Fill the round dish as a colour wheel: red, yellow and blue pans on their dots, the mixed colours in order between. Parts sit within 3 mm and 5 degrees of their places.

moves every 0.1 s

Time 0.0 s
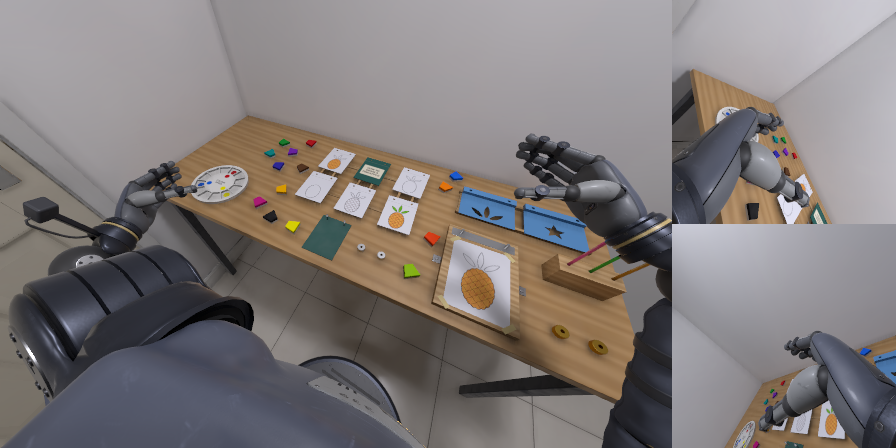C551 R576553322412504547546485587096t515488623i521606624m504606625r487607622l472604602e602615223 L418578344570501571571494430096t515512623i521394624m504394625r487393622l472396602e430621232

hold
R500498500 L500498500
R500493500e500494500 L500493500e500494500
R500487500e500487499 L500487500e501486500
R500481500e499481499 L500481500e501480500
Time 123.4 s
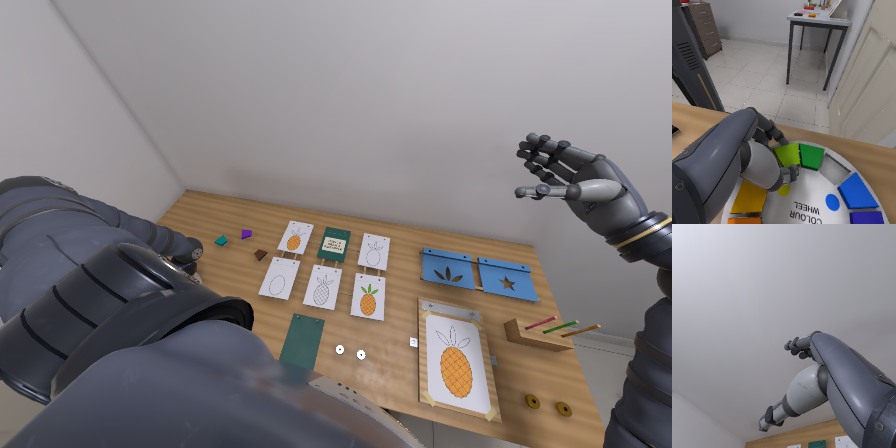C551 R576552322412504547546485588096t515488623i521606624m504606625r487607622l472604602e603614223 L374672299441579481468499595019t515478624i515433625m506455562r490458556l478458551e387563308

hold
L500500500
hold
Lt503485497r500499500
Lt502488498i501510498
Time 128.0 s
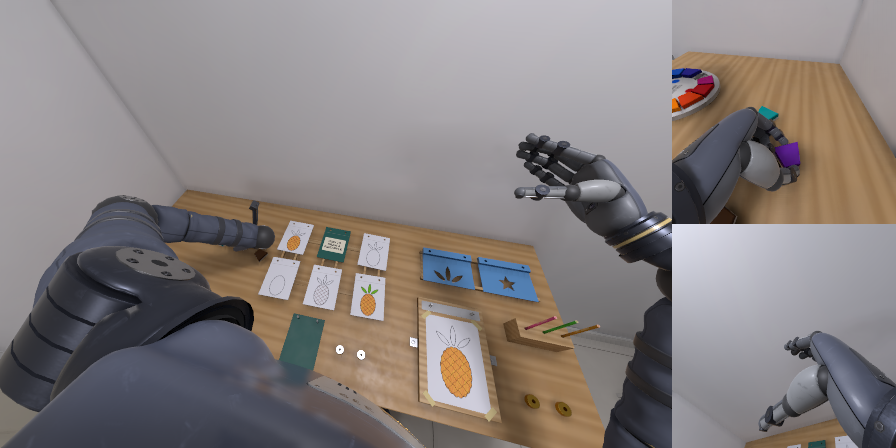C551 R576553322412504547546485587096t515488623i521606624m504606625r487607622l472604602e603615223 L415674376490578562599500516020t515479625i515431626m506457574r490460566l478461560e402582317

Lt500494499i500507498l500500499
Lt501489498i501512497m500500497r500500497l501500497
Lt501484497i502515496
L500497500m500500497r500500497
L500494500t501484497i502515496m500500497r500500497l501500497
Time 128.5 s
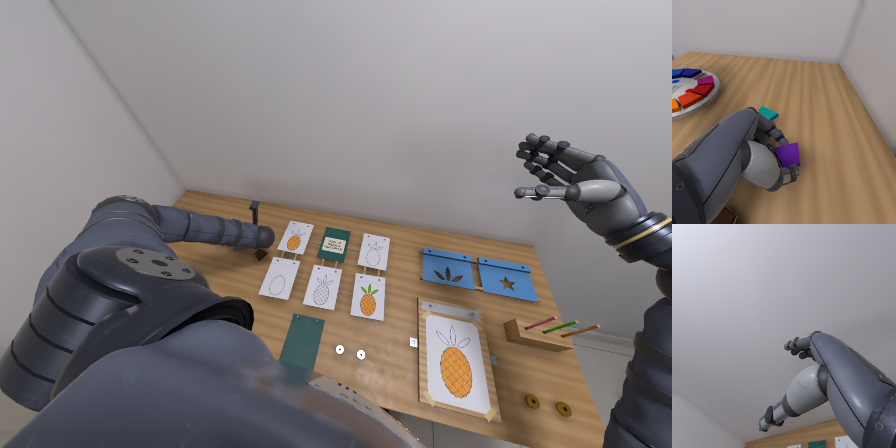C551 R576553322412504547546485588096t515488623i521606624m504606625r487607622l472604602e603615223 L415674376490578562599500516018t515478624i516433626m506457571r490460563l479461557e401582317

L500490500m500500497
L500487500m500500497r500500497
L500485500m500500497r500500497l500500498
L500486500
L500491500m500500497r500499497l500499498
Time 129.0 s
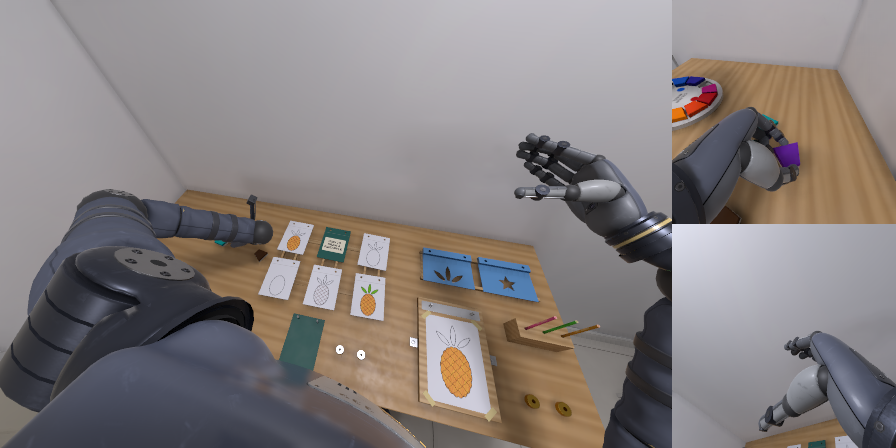C551 R576553322412504547546485588096t515488623i521606624m504606625r487607622l472604602e603615223 L415667376490578562599500516018t515478624i515433626m506456566r490460559l479461554e399577317

hold
hold
Lm500499498r499499499l500499499
L499500499500501500500
L496498497500502500500
L491496493500504500500r500498499l500499499
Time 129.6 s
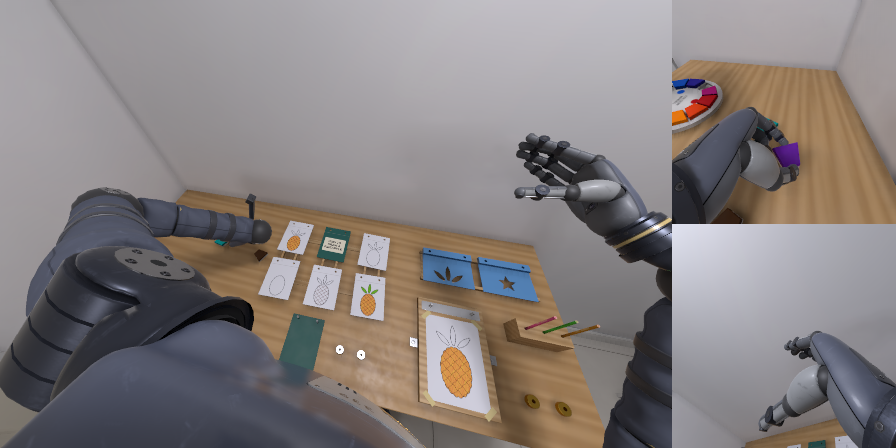C551 R576553322412504547546485588096t515488623i521606624m504606625r487607622l472604602e602615223 L414666375491578562599500515018t515478624i515433626m506455563r490459557l478459552e398576317

L478492483500509500500
L464489472500514500500
L451488464501518500500
L445490459501521500500
L443493457500523500500
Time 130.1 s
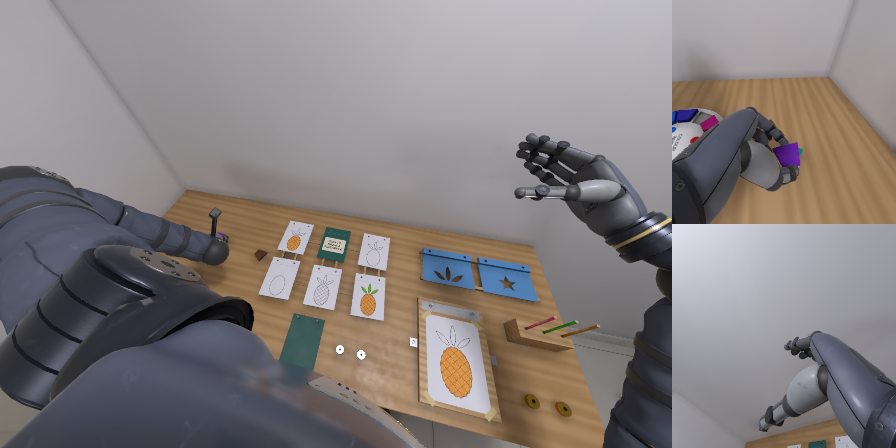C551 R576553322412504547546485588096t515488623i521606624m504606625r487607622l472604602e603615224 L395661361507577563599500488018t515478624i515433626m506455563r490457556l478458551e387556308

L444496457499523500500
L444501458500522500500
L443505459500522500500
L445510460500522500500
L449512462500521500500
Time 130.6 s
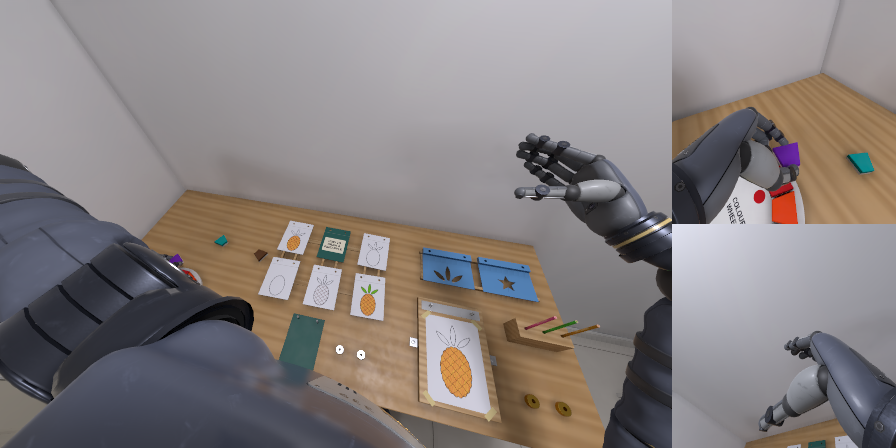C551 R576553322412504547546485588096t515488623i521606624m504606625r487607622l472604602e602615223 L365662337532578554586501449018t515478624i515433626m506455563r490457556l478458551e385551305

L461513469500516499500
L474511479500511499500
L487507490500506500500
L495504497
hold
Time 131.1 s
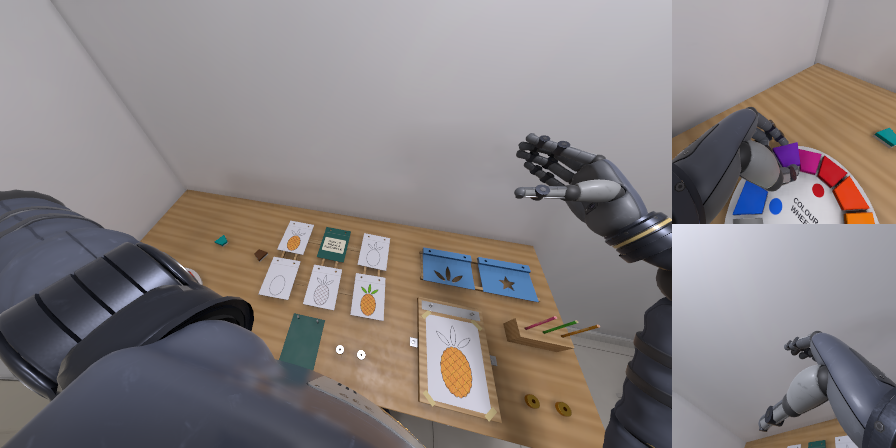C551 R576553322412504547546485588096t515488623i521606624m504606625r487607622l472604602e603615223 L353667327542577547575500433018t515478624i515433626m506455563r490457556l478458551e385565302

hold
hold
hold
L500502500
L500504499
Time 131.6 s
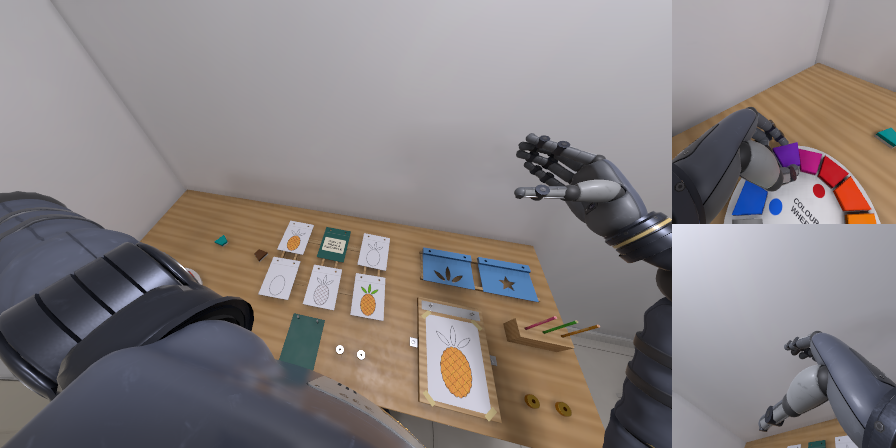C551 R576553322412504547546485587096t515488623i521606624m504606625r487607622l472604602e603615223 L353668327542577547575500434018t515478624i515433626m506455563r490457556l478458551e385565302

L500506499
L500507500
L500507500
L500506499
L500504499
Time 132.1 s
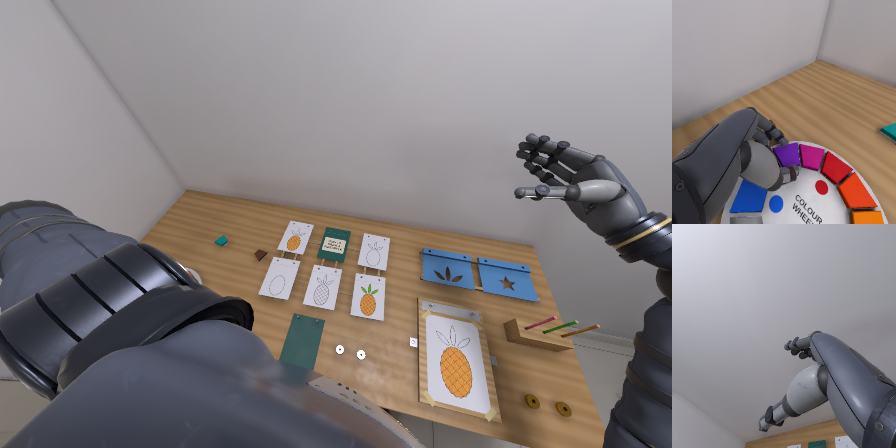C551 R576553322412504547546485588096t515488623i521606624m504606625r487607622l472604602e603615223 L353672327542577547575500434018t515478624i515433626m506455563r490457556l478458551e385569301

L500503500
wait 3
Lt501492498i501508498
Lt500499500i500501500
Lt500502500i500498500
Lt500503500i500497500
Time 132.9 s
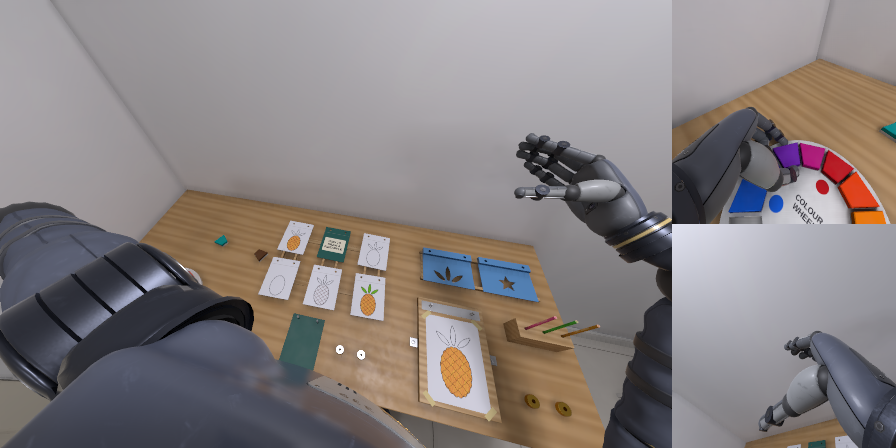C551 R576553322412504547546485587096t515488623i521606624m504606625r487607622l472604602e603615223 L353672327542577547575500434021t515480624i515431626m506455563r490457556l478458551e385569301

L500497500t500504500i500497500
L500493500t500507500i500491500m500501503r500501502l500501501
L501488500t500510500i500486500m500501506r500503504l501503503
L502485502t500507500r500501505l500501504
L508485508i500494500m500500506r500501503l500501503
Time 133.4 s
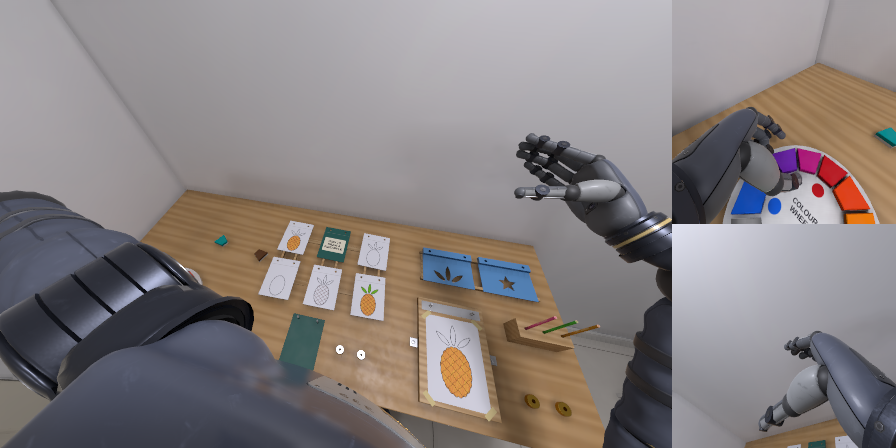C551 R576553322412504547546485587096t515488623i521606624m504606625r487607622l472604602e603615223 L354667328542578547575500434038t515490624i515417626m506457568r490459560l478460554e385565302

L517486516m500500506r500500502l500499504
L528488528500499500500r500500502l501501504
L537491537500498500500r500500502l501501504
L542494542500498500500r500500502
L544497544500498500500r500500502
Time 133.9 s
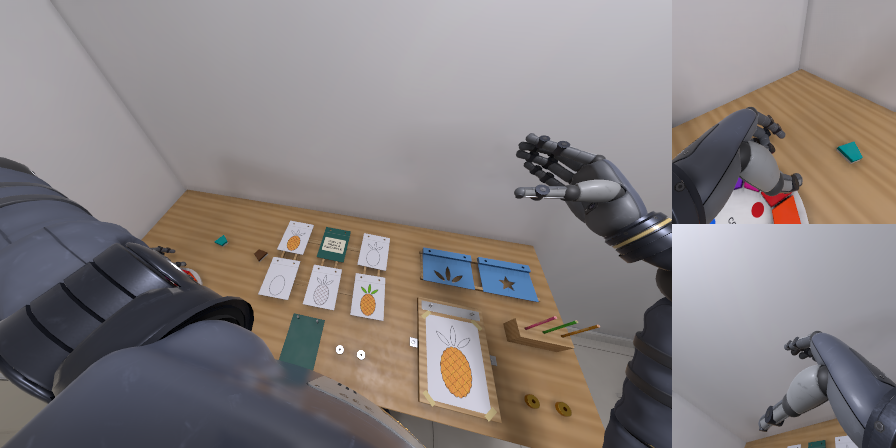C551 R576553322412504547546485587096t515488623i521606624m504606625r487607622l472604602e602615223 L371662345540578549577500436039t515490624i515416626m506457574r490459563l479461559e385552305

L544502544500498500500r500500502
L543507543r500500502
L539512538499499500500
L533513533500498500500r500501501
L522511522
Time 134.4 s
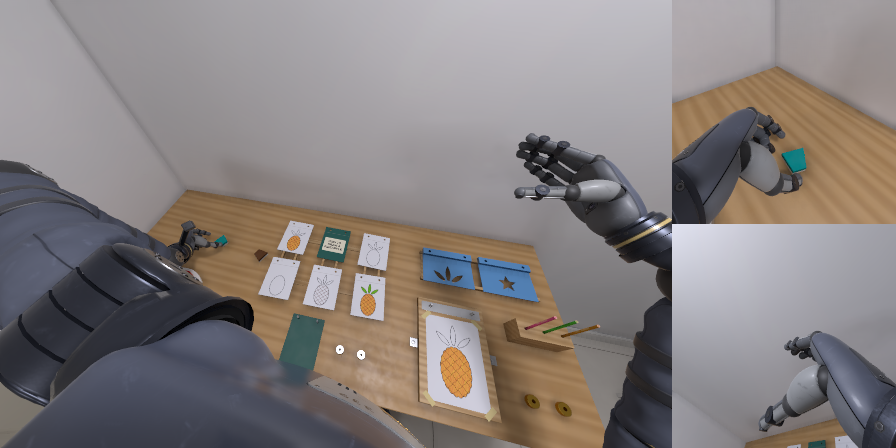C551 R576553322412504547546485587096t515488623i521606624m504606625r487607622l472604602e603615223 L391667366539578550579500439039t515490624i515416626m506457574r490460566l479461559e386555307

L511507511
L503503503
hold
hold
hold
L500506500t500495500i500503500
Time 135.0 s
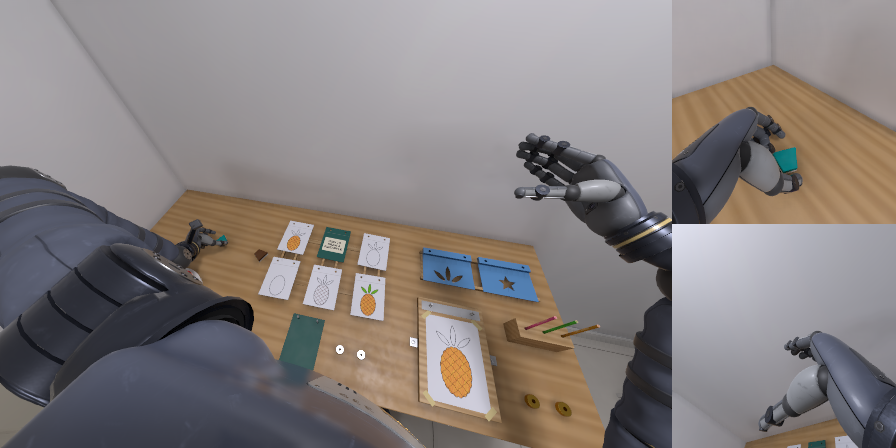C551 R576553322412504547546485587096t515488623i521606624m504606625r487607622l472604602e603615223 L393669368538578550579500439039t515490624i515416626m506457574r490460566l479461559e386558308

L500512500499500500500
L500512499
L499509499t500496500i500505500
L500505499
L500502500t500497500i500506500
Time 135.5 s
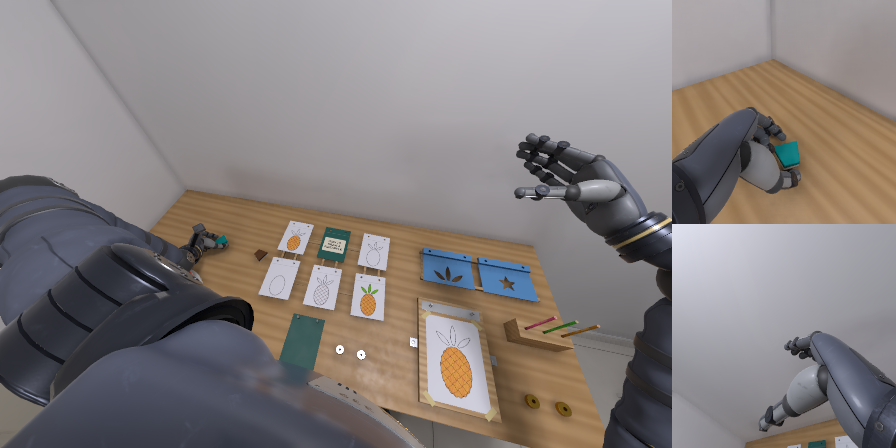C551 R576553322412504547546485588096t515488623i521606624m504606625r487607622l472604602e603615223 L393674367539578549579500439029t515484624i515422626m506457574r490460566l479461559e387562308

L500501500t500496500i500507500
Li500507500
Lt500496500i500507500
Lt500496500i500508499
Lt500495500i500508499
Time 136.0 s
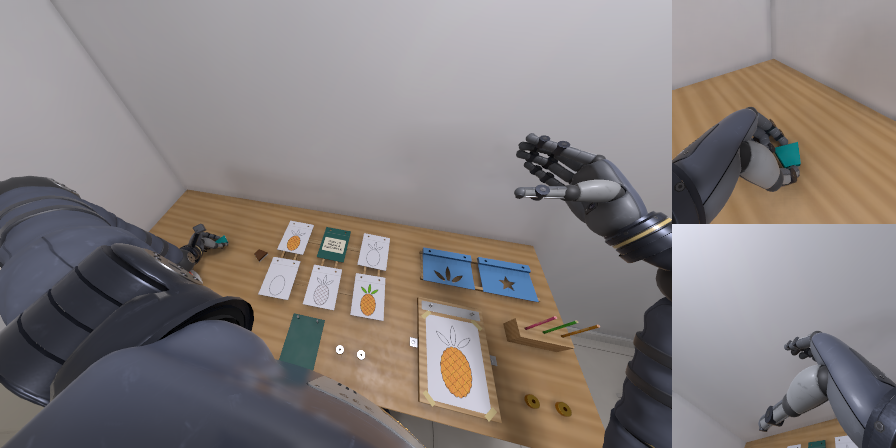C551 R576553322412504547546485587096t515488623i521606624m504606625r487607622l472604602e603615223 L393674367538578549579500439020t515480625i515432626m507457574r490460566l479461559e387563308

Lt500498500i500504499
Lt501492498i501508498m500500499r500500499l500500499
Lt501486497i502513496m500500497r500500497l501500497
Lt501484497i502515496
Lt501484497i502515496m500500497r500500497l501499497
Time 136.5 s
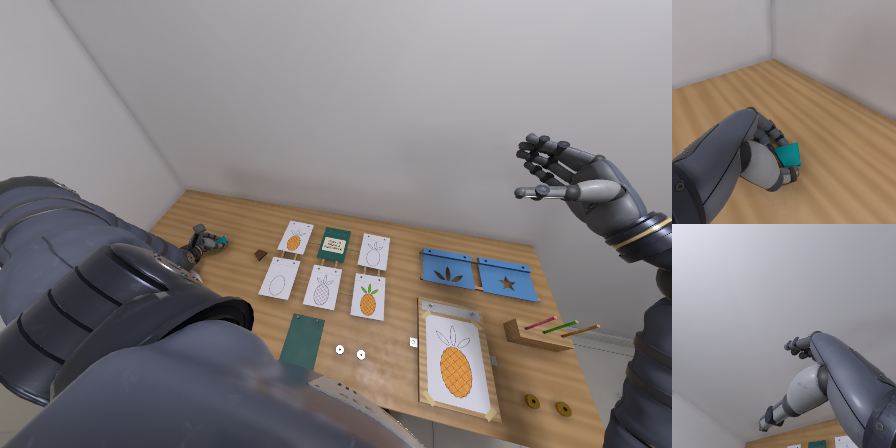C551 R576553322412504547546485588096t515488623i521606624m504606625r487607622l472604602e603615223 L393674367538578549579500439018t515479624i515434625m507456571r490460563l479461557e387562308

L500497500m500500497r500500497l501500497
L500494500m500500497
L500490500m500500497r500500497l500500498
L500487500
L500485500m500500497r500499497l500499498
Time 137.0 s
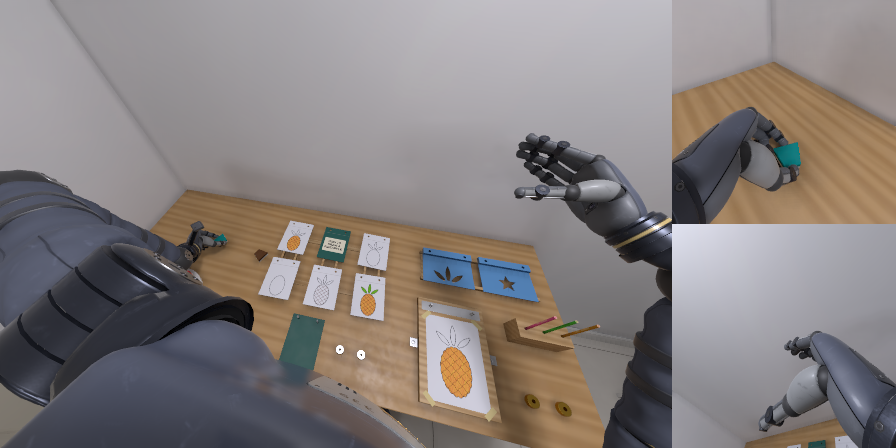C551 R576553322412504547546485587096t515488623i521606624m504606625r487607622l472604602e603615223 L393670367538578549579500439018t515478624i515434625m507456567r491460559l479461554e387559308

L501486500
L501491500m500500497
L500497500m500499498r499499499l500499499
hold
hold
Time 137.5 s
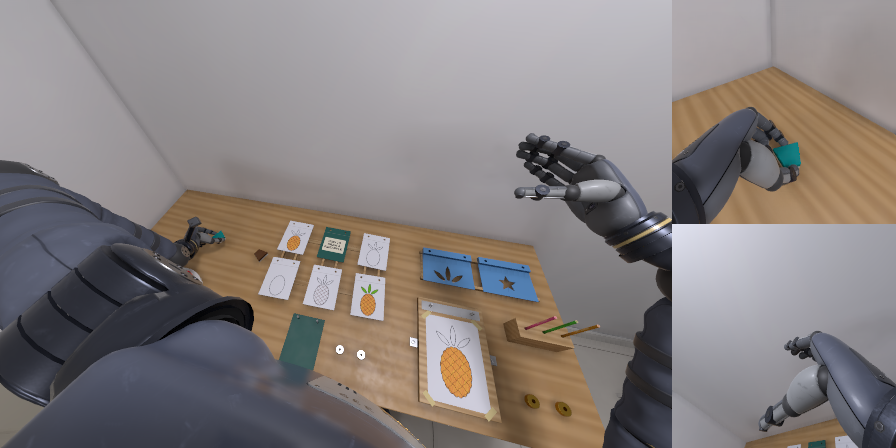C551 R576553322412504547546485588096t515488623i521606624m504606625r487607622l472604602e603615223 L393666368538578549579500439019t515478624i515434625m507456564r490459557l479459552e386555307

L498498496500498500500m500499499r500499499l500499499
L495496490500494500500
L488492476500485500500
L481489461500476500500
L475488450500469500500
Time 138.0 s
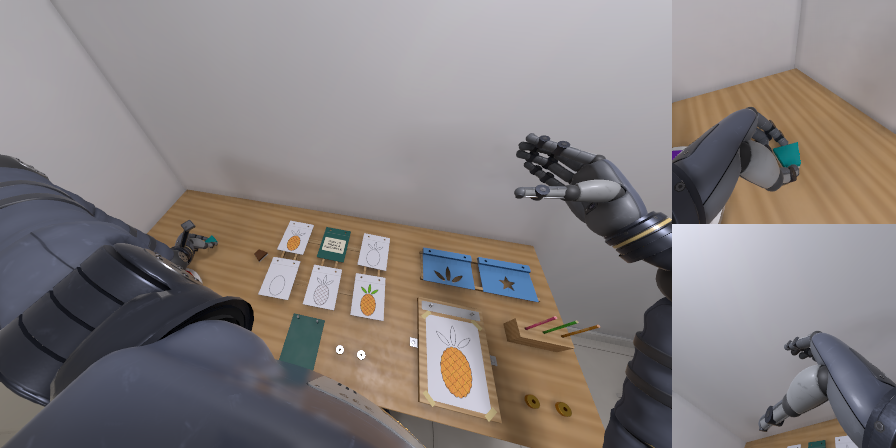C551 R576553322412504547546485588096t515488623i521606624m504606625r487607622l472604602e603615223 L387663358527578556590500457019t515478624i515434625m507455563r490458556l478458551e385551306

L472490443499464500500
L471494441499462500500
L470498441499462500500
L470502442500462500500
L470505443500462500500
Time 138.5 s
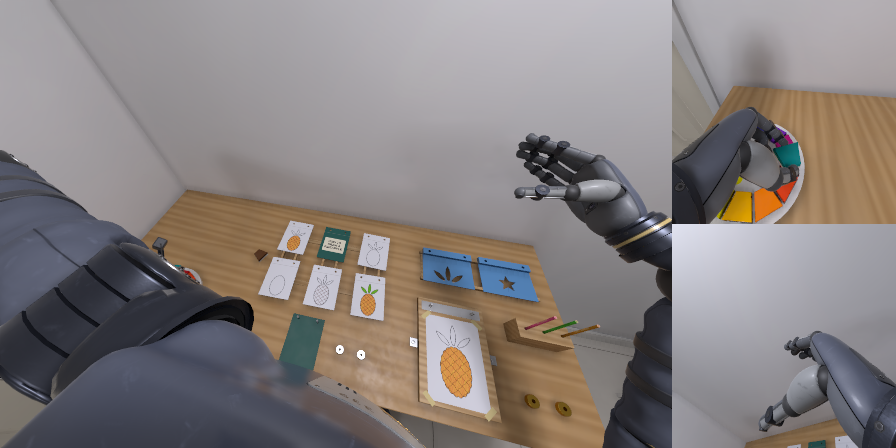C551 R576553322412504547546485588096t515488623i521606624m504606625r487607622l472604602e603615223 L370661327486579560597499523019t515478624i515434625m507455563r490458556l478458551e385549306

L470510444499462500500
L472514448499464499500
L478514460500472499500
L484511473500481500500
L491508485500489500500
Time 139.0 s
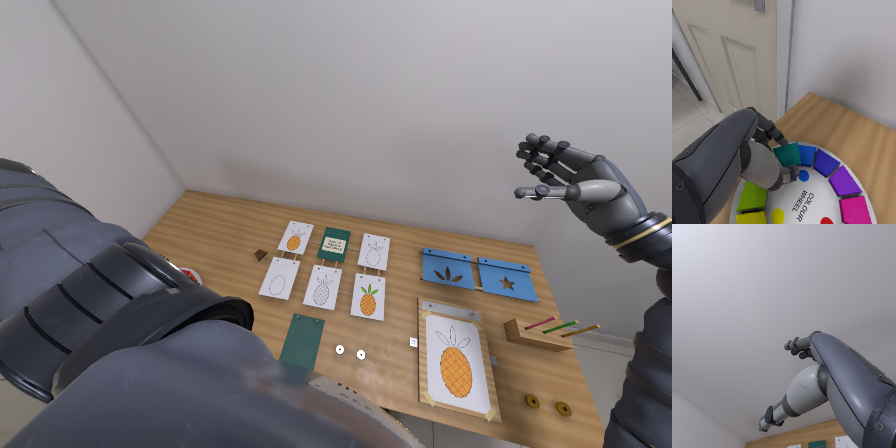C551 R576553322412504547546485588096t515488623i521606624m504606625r487607622l472604602e603615223 L357666303457579544571499571019t515478624i515434625m507455563r490458556l478458551e385554306

L497505495
hold
hold
L500500500
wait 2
L501502500t500485496r500499499
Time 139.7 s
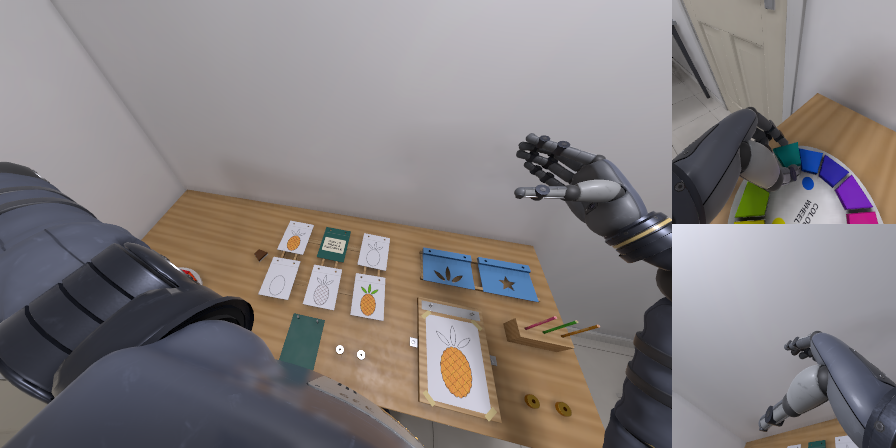C551 R576553322412504547546485587096t515488623i521606624m504606625r487607622l472604602e603615223 L356668301456579542568499573019t515478624i515434625m507455563r490458556l478458551e385555306

L501505500500499501500
L501507501
L500507501
L500506500
L500506499
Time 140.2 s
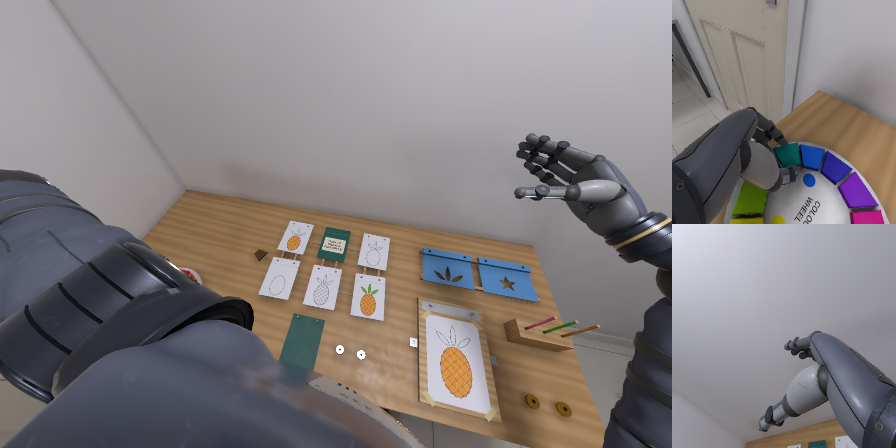C551 R576553322412504547546485588096t515488623i521606624m504606625r487607622l472604602e603615223 L356671301455579542567500574019t514478624i515433625m507455563r490457556l478458551e386558306

L500504500
L500503500
L500502500
hold
hold
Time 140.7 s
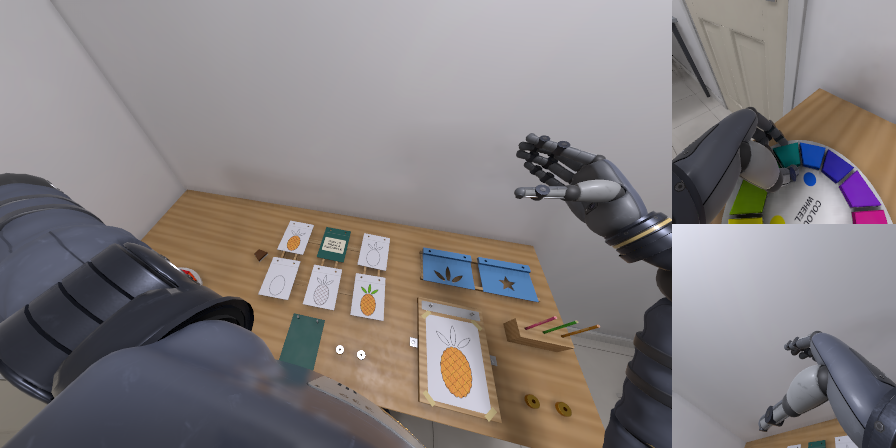C551 R576553322412504547546485588096t515488623i521606624m504606625r487607622l472604602e603615223 L356672301455579542567500574019t514478624i515434625m507455563r490457556l478458551e386560306

hold
Lt500492499i501508498
Lt499500500i500501500
Lt500502500i500498500
Lt500502500i500497500
